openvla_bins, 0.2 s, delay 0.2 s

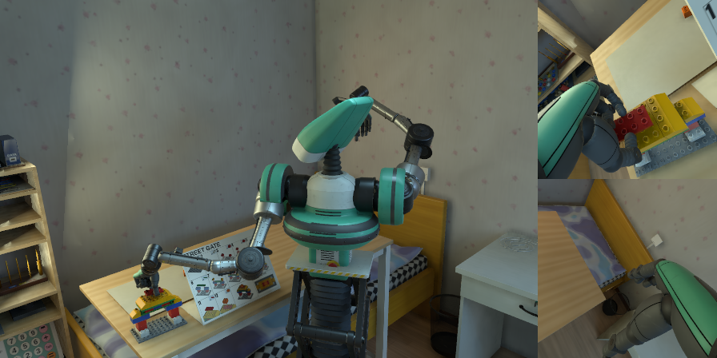R 403 -193 1947, 5 96 27, 32 -27 91, 96, tips 15 -12 123, 21 106 124, 4 106 125, -13 107 122, -28 104 102. L -427 421 1592, 7 96 28, 59 19 -79, 15, tips 17 -26 107, 17 -68 108, 6 -44 63, -10 -43 56, -22 -42 51. Base. Camera 971, -4 -96 -27

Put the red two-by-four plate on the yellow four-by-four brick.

128 128 128 128 128 128 255 128 128 128 128 128 128 128 128 128 128 128 128 128 128 128 128 131 129 130 130 118 1 128 128 128 128 128 128 128 128 128 128 128 128 128 128 128 128 128 128
